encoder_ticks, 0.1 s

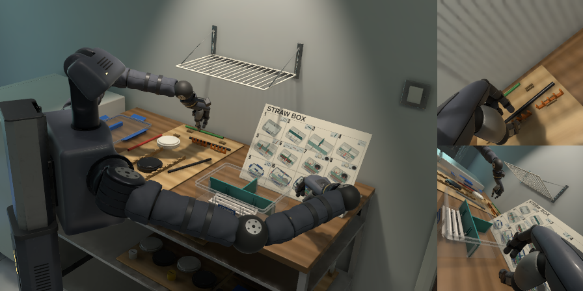R joints 70 37 -51 47 125 -82 -78, 657 -227 916, 9 49 -87, 14 86 50, 26, tips 15 26 124, 24 67 125, 6 67 125, -10 40 66, -22 39 59. L joints 114 60 -119 95 61 -64 69, 622 408 913, 5 7 -100, -89 -44 -8, 7, tips 15 -31 124, 15 -63 126, 7 -44 75, -10 -40 66, -22 -39 60. Torso joints 580. Base. Camera -247 -1222 1705, 46 78 -43, 87 -48 6
2849,2469,1467,2583,3475,1115,1157,26,15,26,124,24,67,125,6,67,125,-10,40,66,-22,39,59,3339,2734,699,3127,2742,1324,2834,7,15,-31,124,15,-63,126,7,-44,75,-10,-40,66,-22,-39,60,580,0,0,2048

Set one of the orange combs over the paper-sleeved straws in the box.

2851,2467,1467,2579,3475,1113,1156,26,15,26,124,24,68,126,6,68,125,-10,41,66,-21,39,60,3315,2746,678,3052,2772,1408,2771,7,15,-31,124,16,-62,126,7,-44,75,-10,-40,66,-21,-39,59,579,0,0,2048
